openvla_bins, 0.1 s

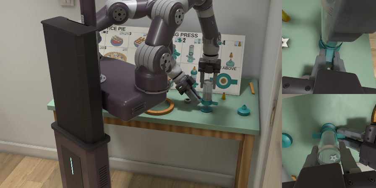R 304 -40 1663, 1 89 46, -97 -9 21, 44. L 266 30 1717, 64 76 12, -38 44 -81, 17. Base. Camera 1679, -2 -88 -47

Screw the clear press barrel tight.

128 128 128 128 127 128 169 128 128 128 128 128 128 1 128 128 128
